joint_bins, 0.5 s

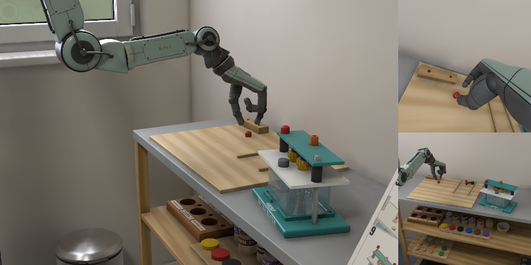R joints -5 9 88 -16 -62 26, 649 16 63, 2 -1 -100, 95 -31 2, 14, tips 19 33 149, 20 80 150, 8 52 89, -14 48 79. Torso joints 828. Camera 3 -1412 477, 31 91 -28, 94 -33 -1

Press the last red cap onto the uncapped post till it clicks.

129 128 114 126 142 132 30 128 128 128 128 128 128 128 128 128 128 128 128 128
